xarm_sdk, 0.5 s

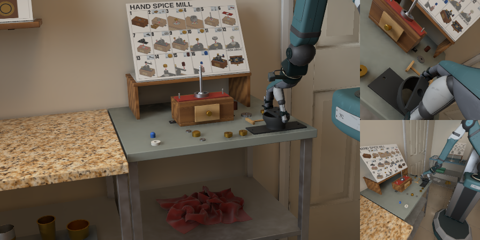R 78 -478 888, 0 0 -100, 0 -100 0, 96, tips 15 -10 124, 21 104 125, 4 104 126. Base. Camera 689 750 1273, -23 -93 -28, -97 25 -5
arm.set_servo_cartesian([77.8, -478.1, 887.6, 179.8, -0.1, 0.2])
arm.set_gripper_position(850)
arm.move_thumb(14.8, -10.3, 123.5)
arm.move_index(20.7, 104.4, 124.6)
arm.move_middle(4.0, 103.9, 125.6)
base.move(0.0, 0.0, 0.0)

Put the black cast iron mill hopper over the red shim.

arm.set_servo_cartesian([77.8, -478.2, 887.5, 179.8, -0.1, 0.2])
arm.set_gripper_position(719)
arm.move_thumb(15.0, -0.2, 124.5)
arm.move_index(20.6, 93.7, 125.6)
arm.move_middle(4.0, 95.9, 125.5)
base.move(-0.3, 0.0, 0.0)
